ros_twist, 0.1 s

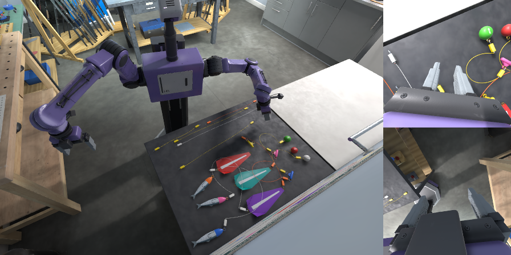R 488 -468 274, 0 0 -100, 0 -100 0, 94. L 366 518 86, 15 38 -91, 94 -34 1, 34. Base. Camera 952 -101 934, -57 14 -81, 23 97 1

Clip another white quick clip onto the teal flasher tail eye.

right_twist: {linear: {x: 0.000, y: 0.000, z: 0.000}, angular: {x: 0.00, y: 0.00, z: 0.00}}
right_gripper: {position: 0.094}
left_twist: {linear: {x: -0.248, y: 0.051, z: -0.011}, angular: {x: 0.11, y: -0.04, z: 0.95}}
left_gripper: {position: 0.034}
cmd_vel: {linear: {x: 0.000, y: 0.000}, angular: {z: 0.00}}
